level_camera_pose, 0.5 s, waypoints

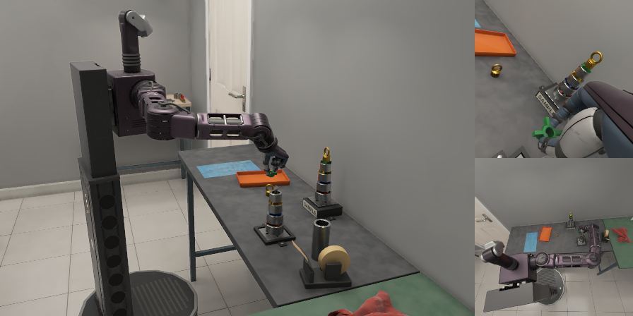R 109 472 1185, -9 99 11, 75 -1 66, 4, tips 13 28 104, 13 53 105, 5 38 53, -8 36 47, -18 35 43. Base. Camera 1478, 0 34 94, 100 -1 0
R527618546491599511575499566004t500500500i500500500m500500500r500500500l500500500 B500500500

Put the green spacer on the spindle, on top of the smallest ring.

R531620537492599511581500558000t500507498i501493498r500500501
